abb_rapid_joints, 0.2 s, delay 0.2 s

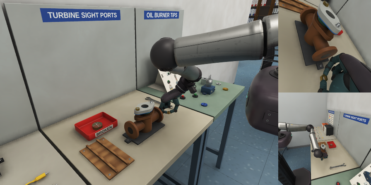R joints -13 103 -64 91 -45 -88 48, 502 -156 40, 0 -1 -100, 77 64 0, 5, tips 18 32 107, 20 60 109, 7 44 63, -10 42 57, -22 40 52. Torso joints 920. Base. Camera 121 543 505, 58 -71 -40, -78 -63 -1
MoveAbsJ [-12.9,102.8,-63.6,91.4,-45.0,-87.8,47.9], vmax, fine, tool0;
g_MoveTo 4.6;
Set_thumb [18.2,32.3,106.5];
Set_index [19.6,59.5,108.7];
Set_middle [6.6,44.4,63.5];
Set_ring [-10.2,41.5,57.0];
Set_little [-21.5,40.5,51.6];
Set_torso [919.9];
Set_base [0.0,0.0,0.0];

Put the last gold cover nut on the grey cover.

MoveAbsJ [-7.7,99.1,-72.4,72.9,-76.7,-106.5,14.8], vmax, fine, tool0;
g_MoveTo 0.0;
Set_thumb [18.1,41.8,101.8];
Set_index [20.5,48.3,102.4];
Set_middle [6.6,45.3,62.5];
Set_ring [-10.5,41.7,56.8];
Set_little [-21.3,41.0,51.0];
Set_base [0.1,0.0,0.0];
